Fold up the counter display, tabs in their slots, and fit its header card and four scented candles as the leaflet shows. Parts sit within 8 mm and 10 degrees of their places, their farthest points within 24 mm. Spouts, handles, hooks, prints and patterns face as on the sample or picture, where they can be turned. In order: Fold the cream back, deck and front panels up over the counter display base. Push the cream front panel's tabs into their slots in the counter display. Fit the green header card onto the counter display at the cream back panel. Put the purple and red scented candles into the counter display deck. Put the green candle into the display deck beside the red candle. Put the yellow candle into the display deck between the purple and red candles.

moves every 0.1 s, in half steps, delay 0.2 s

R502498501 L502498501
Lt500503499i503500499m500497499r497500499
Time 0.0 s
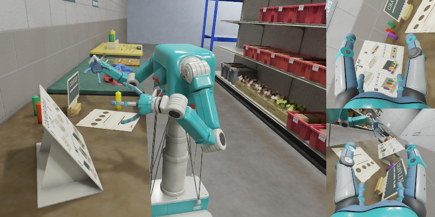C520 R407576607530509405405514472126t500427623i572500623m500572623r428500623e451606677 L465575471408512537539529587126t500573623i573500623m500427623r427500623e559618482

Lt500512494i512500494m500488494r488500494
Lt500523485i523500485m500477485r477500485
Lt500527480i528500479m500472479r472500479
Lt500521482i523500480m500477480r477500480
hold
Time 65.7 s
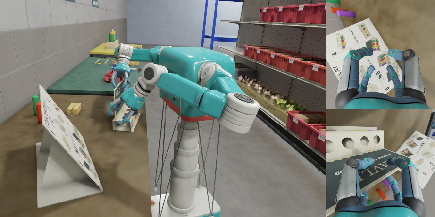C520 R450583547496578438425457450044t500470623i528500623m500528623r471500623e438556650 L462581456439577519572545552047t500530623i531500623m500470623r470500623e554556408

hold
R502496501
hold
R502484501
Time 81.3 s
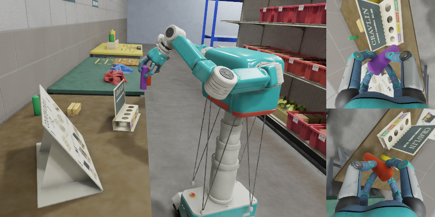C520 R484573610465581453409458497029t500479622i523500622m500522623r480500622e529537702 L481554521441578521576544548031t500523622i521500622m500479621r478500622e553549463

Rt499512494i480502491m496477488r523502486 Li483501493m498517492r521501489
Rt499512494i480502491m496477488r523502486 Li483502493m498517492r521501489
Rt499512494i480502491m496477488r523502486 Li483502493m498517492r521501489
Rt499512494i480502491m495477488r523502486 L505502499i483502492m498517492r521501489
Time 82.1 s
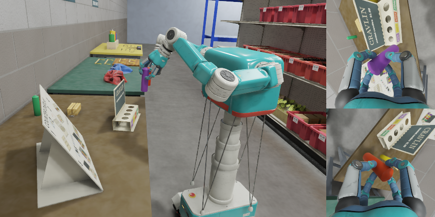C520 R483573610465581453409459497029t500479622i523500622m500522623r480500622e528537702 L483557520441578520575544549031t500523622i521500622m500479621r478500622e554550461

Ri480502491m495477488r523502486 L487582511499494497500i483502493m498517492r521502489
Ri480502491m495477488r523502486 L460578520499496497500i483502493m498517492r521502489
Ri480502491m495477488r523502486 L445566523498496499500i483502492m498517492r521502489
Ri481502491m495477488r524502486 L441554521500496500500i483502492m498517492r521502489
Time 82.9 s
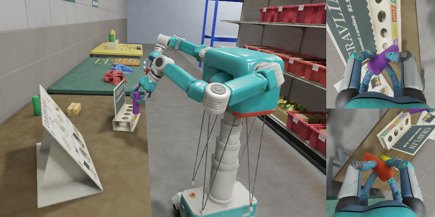C520 R483574610465581453409459497029t500479622i523500622m500522623r480500622e528537702 L471587525442580516573542553031t500523622i521500622m500479621r478500622e552565467

Rt499512495i481502492m495477488r524502486 L487508502i483502492m498517492r521502489
Rt499512495i481502492m495477488r524502486 L499498502i483502492m498517492r521502489
Rt499512495i481502492m495477488r524502486 Li483502492m498517492r521502489
Rt499512494i480502491m495477488r524502486 Li483502492m498517492r521502488
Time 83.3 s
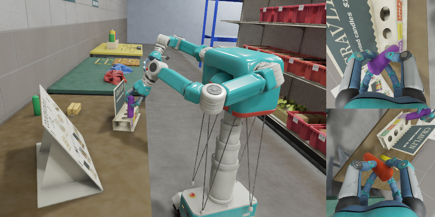C520 R483573610465581453409459497029t500479622i523500622m500522623r480500622e528537702 L465591526442580516573543553031t500523622i521500622m500479621r478500622e550567472

Rt499512494i480502491m495477488r524502486 Li483502492m498517492r521502488
Rt499512494i480502491m495477488r524502486 Li483502492m497517492r521502488
Rt499512494i481502491m495477488r524502486 L494496499498500499500i483502492m497517492r521502488
Rt499512494i481502491m495477488r524502486 L480498498497500498500i483502492m497517492r521502488
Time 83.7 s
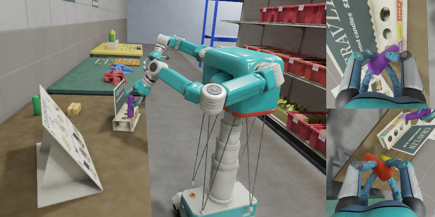C520 R483573610465581453409459497029t500479622i523500622m500522623r480500622e528537702 L465591526442580516573543553031t500523622i521500622m500479621r478500622e550567472

Rt499512494i481502491m495477488r524502485 L474500501495500497500i483502492m497517492r521502488
Rt499512494i481502491m495477488r524502485 L472500500495500497500i483502492m497517492r521502488
Rt499512494i481502491m495477488r524502485 L479500499497500498500i483502492m497517492r521502488
Rt499512494i481502491m495477488r524502486 L488506500i483502492m497517492r521502488
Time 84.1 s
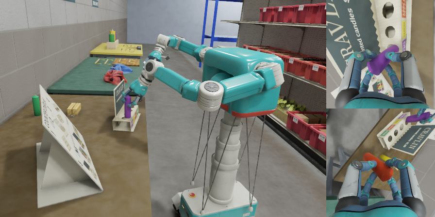C520 R483573610465581453409459497029t500479622i523500622m500522623r480500622e528537702 L461592525443581514574543552031t500523622i521500622m500479621r478500622e548565475

Rt499512494i481502491m495477488r524502486 L496510500498500499500i483502492m497517492r521502488
Rt499512495i481502492m495477489r524502486 L500514500i484502492m497517492r521502488
Rt499512495i481502492m495477489r524502486 L502510501i484502492m497517492r521502488
Rt499512494i481502491m495477488r524502485 Li484502493m497517493r521502489
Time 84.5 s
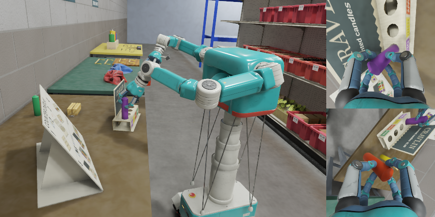C520 R483573610465581453409459497029t500479622i523500622m500522623r480500622e528537702 L458594525445582513575542551031t500523622i521500622m500479621r478500622e546564478

Rt499512494i481502491m495477488r524502486 Li484502493m497517492r521502488
Rt499512494i481502491m495477488r524502486 Li484502493m497517492r521502488
Rt499512494i481502491m495477488r524502485 Li484502493m497517492r521502488
Rt499512494i481502491m495477488r524502485 L503512499i484502493m497517492r521502488
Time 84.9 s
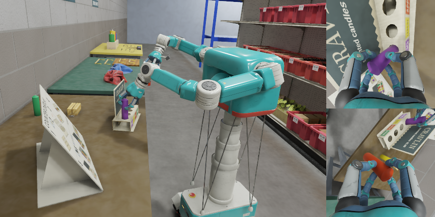C520 R483573610465581453409459497029t500479622i523500622m500522623r480500622e528537702 L458595525445582513575542551031t500523622i521500621m500479621r478500622e546565478

Rt499512494i481502491m495477488r524502485 L504536500i484502493m497517492r521502488
Rt499512494i481502492m495477488r524502486 L503548502i484502493m497517492r521502488
Rt499512494i481502492m495477488r524502486 L502544501i484502493m497517492r521502488
Ri481502492m495477489r524502486 L502526501i484502493m497517492r521502488
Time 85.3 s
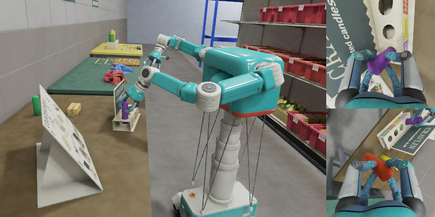C520 R483573610465581453409459497029t500479622i523500622m500522623r480500622e528537702 L458601525445582513575542551031t500523622i521500621m500479621r478500622e547567478

Rt499512494i481502491m495477488r524502485 Li484502493m497517492r521502488
Rt499512494i481502491m495477488r524502485 Li484502493m497517492r521502488
Rt499512494i481502491m495477488r524502485 Li484503493m497517492r521502488
Ri481502492m495477489r524502486 L502496501i484503493m497517492r521502488
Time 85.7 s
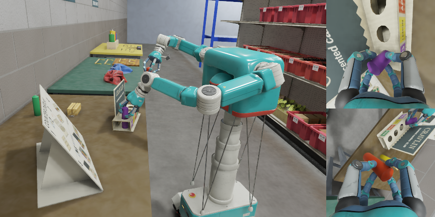C520 R483573610465581453409458497029t500479622i523500622m500522623r480500622e528537702 L458606525444582513574543551030t500523622i521500621m500479621r478500621e548570478

Ri481502492m495477489r524502486 Li484503493m497517492r521502488
Rt499512494i481502491m495477488r524502485 Li484503493m497517492r521502488
Rt499512494i481502491m495477488r524502485 Li484503493m497517492r521502488
Rt499512494i481502491m495477488r524502485 Li484503493m497517492r521502488
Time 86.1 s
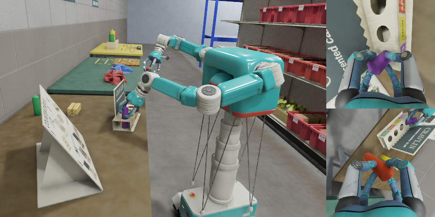C520 R483573610465581453409459497029t500479622i523500622m500522623r480500622e528537702 L458606525444582513575542551030t500523622i521500621m500479621r478500621e548570478

R500500488500504500500t499512494i481502491m495477488r524502485 L500498500t500493497i492501497m498509497r511501495
R495504469500510500500t499512494i481502492m495477488r524502486 L502500501t500500499i499500500m500501500r501500500
R492508447501516498500t499512494i481502492m495477488r524502486 Lt500502500i501500500m500499500r498500500
R488512430501522498500t499512494i481502491m495477488r524502485 Lt500503500i502500500m500498500r497500500
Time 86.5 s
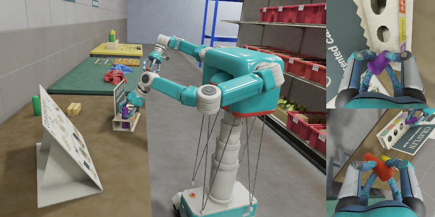C520 R483574608464581454409459499029t500479622i523500622m500522623r480500622e527538701 L458606525444582513575542551031t500523622i522500622m500479622r478500622e548570478

R485512419501526498500t499512494i481502491m495477488r524502485 L503488499
R485514412501526498500t499512494i481502491m495477488r524502485 L503464499t500501500
R484516409501526498500t499512495i481502492m495477489r524502486 L510444499
R484516409501526498500t499512495i481502492m495477489r524502486 L524438498
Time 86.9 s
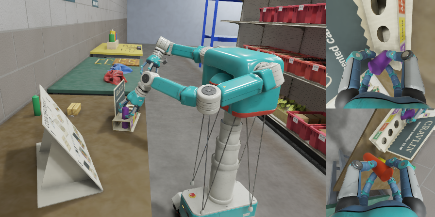C520 R479577592458582461409460513029t500479622i523500622m500522623r480500622e511546687 L458604525445582513575542551036t500526622i524500622m500476622r475500622e548570478

R484516406501526498500t499512494i481502492m495477488r524502486 L535440493i502500500m500498500r499500500
R485516407500526500500t499512494i481502492m495477488r524502486 L543450486t500501501i503500501m500497501r498500501
R485516412500526500500t499512494i481502492m495477488r524502486 L554462476502500501500t500502501i504500501m500496501r497500501
R483516415501526498500t499512494i481503491m495477488r524502485e488502395 L566474460
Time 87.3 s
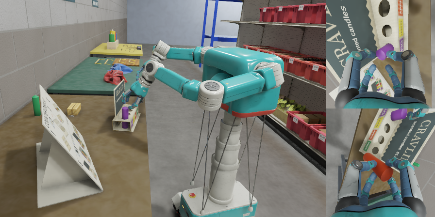C520 R475582572453583471413461531029t500479622i523500622m500522623r480500622e499551662 L464592524444582513575543551037t500526622i525500622m500476622r475500622e548564474

R479518429501522498500t499512494i481503491m495477488r524502485 L573484448502500501500t500502501r498500501e553518431
R476520451500516500500t499512494i481503491m495477488r524502485 L576490443503502502500e561518429
R472524472500508500500t499512494i481503492m495477488r524502486 L580490440502502504500m500499500
R471520485t499512494i481503492m495477488r524502486 L580488440
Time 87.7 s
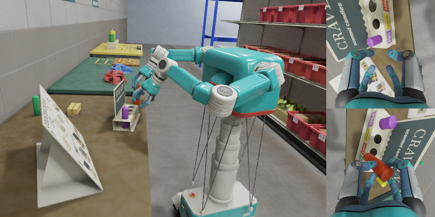C520 R470587555449584481420462546029t500479622i523500622m500522623r480500622e496552639 L478588515443581514574543552042t500528623i528500623m500473623r472500623e556565461

R480514495t499512494i481503492m495477488r524502486 L580488440502500501500
Rt499512494i481503492m495477488r524502486 L578488439503500502500
Rt499512494i481503491m495477488r524502485 L578486439
R502496501t499512494i481503491m495477488r524502485 L580486440502502501500
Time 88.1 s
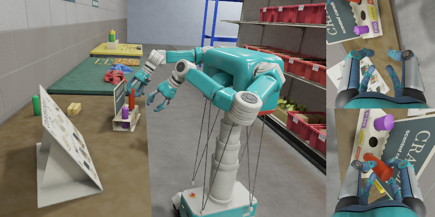C520 R465591552449584482421462547029t500479622i523500622m500522623r480500622e496555634 L495586501441580515573544552044t500529623i528500623m500472623r471500623e572566445

Rt499512494i481503491m495477488r524502485 L579486442503502502500
Rt499512494i481503492m494477488r524502486 L577488441502502504500
Rt499512494i481503492m494477488r524502486 L570488444e602474473
Rt499512494i481503492m494477488r524502486 L563488453502500501500e595470482
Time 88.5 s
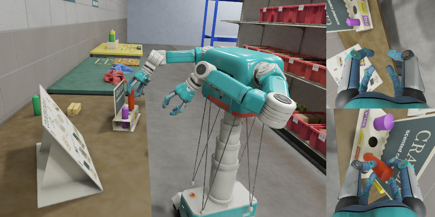C520 R464591552449584482421462547029t500479622i523500622m500522623r480500622e496555634 L512583488440578517573545552044t500529623i528500623m500472623r471500623e594562434

Rt499512494i481503492m494477488r524502486 L550490462503500502500
Rt499512494i481503491m494477488r524502485 L539492470
Rt499512494i481503491m494477488r524502485 L525494482
Rt499512494i481503491m494477488r524503485 L510496492
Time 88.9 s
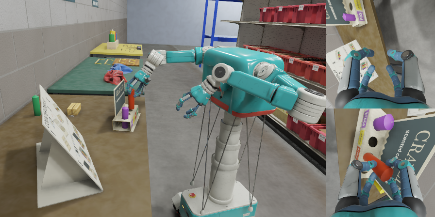C520 R465591552449584482421462547029t500479622i523500622m500522623r480500622e496555634 L525582478439577519572545552044t500529623i528500623m500472623r471500623e615555429

Rt499512494i481503492m494477488r524503486 L503498499
Rt499512494i481503492m494477488r524503486
Rt499512494i481503492m494477488r524503486
R499500502501502503500t499512494i481503492m494477488r524503486
R491504504501502505500t499512494i481503491m494477488r524503485
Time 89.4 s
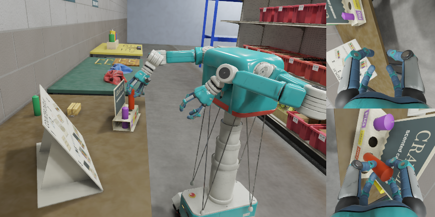C520 R465591552449584482421462547029t500479622i523500622m500522623r480500622e496555634 L527581477439577519572545552044t500529623i528500623m500472623r471500623e620552429

R491508504501500505500t499512494i481503491m494477488r524503485
R495512504t499512494i481503492m494477488r524503486
R499512502t499512494i481503492m494477488r524503486
R500512500t499512494i481503492m494477488r524503486
